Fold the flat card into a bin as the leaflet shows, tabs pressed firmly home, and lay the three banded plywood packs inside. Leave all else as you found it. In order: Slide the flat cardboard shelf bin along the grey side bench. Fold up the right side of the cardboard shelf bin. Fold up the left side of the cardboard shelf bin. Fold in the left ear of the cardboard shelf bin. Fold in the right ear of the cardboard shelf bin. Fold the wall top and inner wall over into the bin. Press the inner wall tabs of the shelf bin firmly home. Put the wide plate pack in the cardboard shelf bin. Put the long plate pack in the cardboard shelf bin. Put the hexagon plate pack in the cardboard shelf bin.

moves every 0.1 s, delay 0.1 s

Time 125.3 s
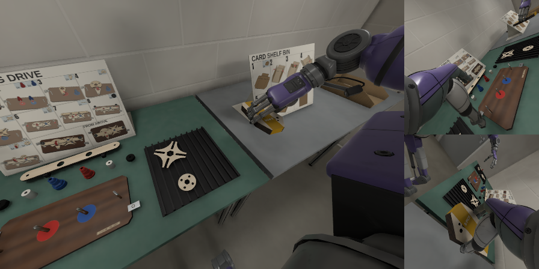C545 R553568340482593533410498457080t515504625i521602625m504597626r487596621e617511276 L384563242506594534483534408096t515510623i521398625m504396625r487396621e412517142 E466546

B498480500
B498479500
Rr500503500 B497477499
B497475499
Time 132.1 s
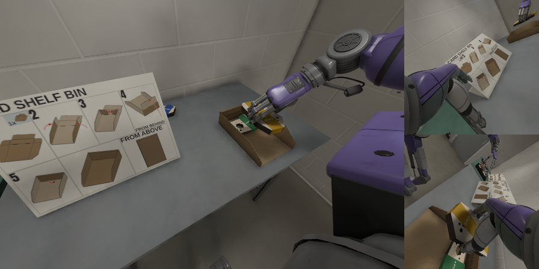C545 R553569341482593533410498457081t515505625i521604625m504598626r487592622e616512277 L384563242506594534483534408096t515510623i521398625m504396625r487396621e411517142 E466546

R499519529500494500500
R499518529500495500500r501499500
R499517527500495500500r501497500
R499518525501495500500
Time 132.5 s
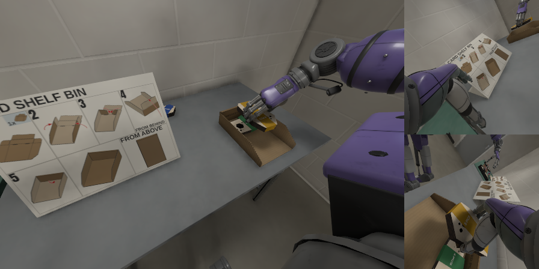C546 R552576352479593531414497449081t515505625i521604625m504598626r487594622e612520290 L384563242506594534483534408096t515510623i521398625m504396625r487396621e411517142 E466546

R499524520501496500500r500500501
R499529513500498499500r500503500
R499532506
R499532503r500497500
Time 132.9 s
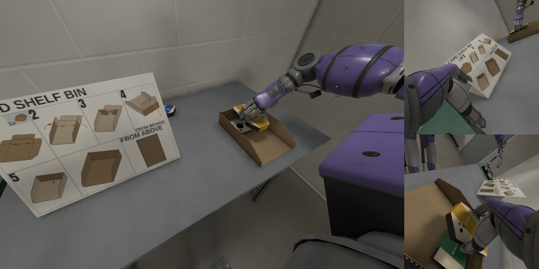C546 R551587360478593530417498445081t515505625i521604625m504598626r488594622e608526298 L384563242506594534483534408096t515510623i521398625m504396625r487396621e411517142 E466546

R499524503501500500500
R498516504
R499510502t500532496i501487503r500502500
R499506501r500504500
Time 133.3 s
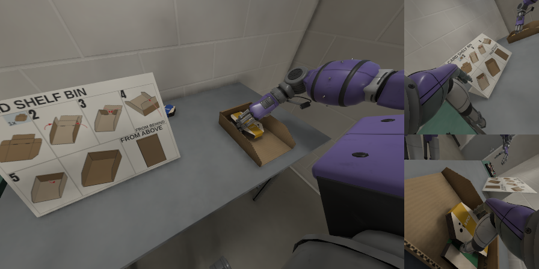C546 R551597361478593530417498445081t515505625i521604625m504598626r488592622e606529300 L384563242506594534483534408096t515510623i521398625m504396625r487396621e411517142 E466546

R500503500
R500503500r500497500
hold
hold
